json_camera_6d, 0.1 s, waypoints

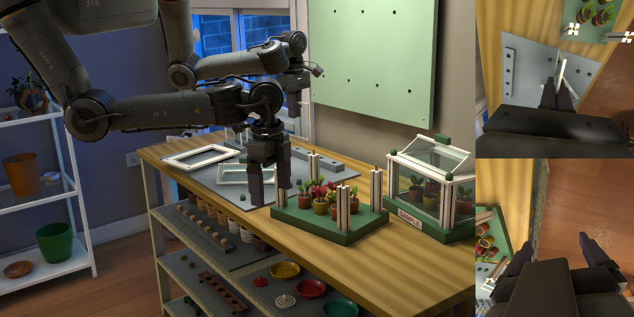R 72 71 1122, 7 94 32, -59 30 -75, 94. L 171 -137 1579, 7 94 33, -80 25 -55, 7. Base. Camera 643, -7 -94 -32
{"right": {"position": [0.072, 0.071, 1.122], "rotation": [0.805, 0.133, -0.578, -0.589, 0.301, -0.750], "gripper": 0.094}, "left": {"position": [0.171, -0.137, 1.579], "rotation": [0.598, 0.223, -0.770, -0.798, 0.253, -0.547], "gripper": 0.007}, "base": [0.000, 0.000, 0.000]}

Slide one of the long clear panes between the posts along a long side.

{"right": {"position": [0.071, 0.071, 1.122], "rotation": [0.805, 0.134, -0.578, -0.589, 0.302, -0.750], "gripper": 0.094}, "left": {"position": [0.182, -0.113, 1.481], "rotation": [0.592, 0.223, -0.775, -0.803, 0.247, -0.542], "gripper": 0.000}, "base": [0.000, 0.001, 0.000]}
